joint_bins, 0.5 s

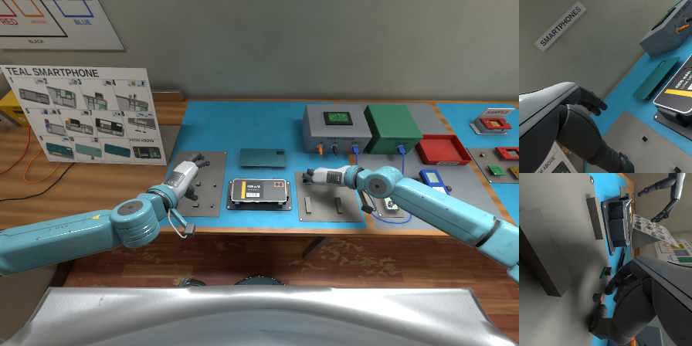R joints 31 50 -56 97 70 -21 -75, 494 -192 5, 63 2 -78, 5 100 6, 10, tips 17 29 106, 18 65 108, 6 43 74. L joints 34 58 -73 131 -21 -58 79, 425 171 89, 41 -8 -91, -87 25 -42, 88, tips 15 5 125, 21 -98 126, 4 -98 125. Torso joints 306. Base. Head 0 58. Camera 138 0 587, 53 0 -85, 0 -100 0

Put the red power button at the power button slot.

128 128 127 127 130 130 125 10 128 131 128 129 124 128 128 128 128 128 128 128 128 128 128 128 232 128 128 128 128 128 128 128 128 128 128 128 128 128 128 128
